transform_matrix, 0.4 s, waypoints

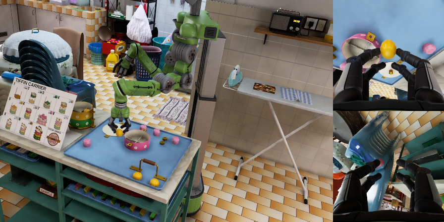R 517 -266 953, 51 -9 -85, -39 86 -33, 35, tips 18 -26 147, 18 25 146, -18 25 146, -18 -26 146. L 397 510 949, 2 -14 -99, 99 15 0, 31, tips 19 23 146, 18 -24 146, -18 -14 144, -18 15 144. Base. Camera 255 1835 1761, -6 -89 -46, -99 1 11
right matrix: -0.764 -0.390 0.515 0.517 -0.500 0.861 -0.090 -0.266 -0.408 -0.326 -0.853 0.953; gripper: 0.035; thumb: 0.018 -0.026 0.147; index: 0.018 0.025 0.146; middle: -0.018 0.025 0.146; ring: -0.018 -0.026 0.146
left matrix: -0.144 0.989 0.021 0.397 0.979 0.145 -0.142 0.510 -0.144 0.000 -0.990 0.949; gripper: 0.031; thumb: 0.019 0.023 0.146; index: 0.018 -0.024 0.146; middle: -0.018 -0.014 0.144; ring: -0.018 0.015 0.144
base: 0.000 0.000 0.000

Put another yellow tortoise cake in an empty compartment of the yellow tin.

right matrix: -0.764 -0.390 0.514 0.517 -0.500 0.861 -0.089 -0.266 -0.408 -0.325 -0.853 0.953; gripper: 0.036; index: 0.018 0.026 0.146; middle: -0.018 0.026 0.146
left matrix: -0.235 0.971 0.037 0.505 0.959 0.238 -0.151 0.398 -0.155 0.000 -0.988 1.014; gripper: 0.016; thumb: 0.019 0.017 0.145; index: 0.018 -0.016 0.144; middle: -0.018 -0.013 0.144
